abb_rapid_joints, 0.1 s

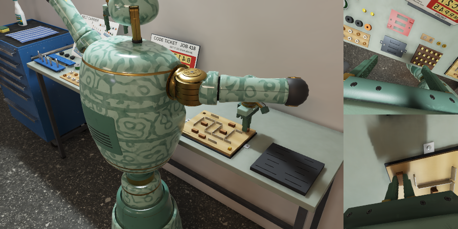R joints 97 60 -115 118 102 -81 -6, 395 -280 912, 0 0 -100, -100 1 0, 13. L joints 16 134 -9 106 164 -100 45, 336 461 1234, 0 0 -100, 15 -99 0, 110. Torso joints 361. Base. Camera -629 -773 1692, 62 57 -54, 66 -75 -3
T_ROB_R: MoveAbsJ [96.6,59.5,-114.7,117.6,101.9,-81.1,-6.2], vmax, fine, tool0;
T_ROB_R: g_MoveTo 12.9;
T_ROB_L: MoveAbsJ [16.1,134.2,-8.5,106.0,164.0,-99.8,44.8], vmax, fine, tool0;
T_ROB_L: g_MoveTo 110.0;
Set_torso [361.0];
Set_base [0.0,0.0,0.0];

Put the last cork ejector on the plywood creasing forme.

T_ROB_R: MoveAbsJ [95.2,59.4,-113.8,117.2,101.5,-81.2,-6.3], vmax, fine, tool0;
T_ROB_R: g_MoveTo 0.0;
T_ROB_L: MoveAbsJ [15.9,134.1,-8.4,106.1,163.8,-99.6,44.8], vmax, fine, tool0;
Set_torso [362.5];
